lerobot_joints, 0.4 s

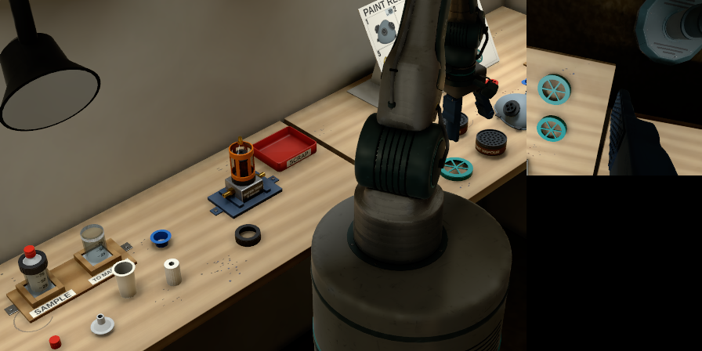R joints 64 26 128 -1 26 -58, 210 -376 220, 0 -1 -100, 10 99 -1, 84. Torso joints 376. Base. Camera -734 884 1279, 63 -49 -60, -65 -76 -6
{"j1.pos": 64.3, "j2.pos": 26.1, "j3.pos": 128.1, "j4.pos": -0.8, "j5.pos": 25.5, "j6.pos": -57.8, "grip.pos": 93, "t1.pos": 375.7, "forward.pos": 0.0, "left.pos": 0.0, "turn_left.pos": 0.0}

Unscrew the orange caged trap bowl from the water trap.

{"j1.pos": 48.1, "j2.pos": 24.9, "j3.pos": 130.3, "j4.pos": -0.1, "j5.pos": 24.5, "j6.pos": -36.7, "grip.pos": 88, "t1.pos": 375.7, "forward.pos": 0.0, "left.pos": -0.1, "turn_left.pos": 0.0}
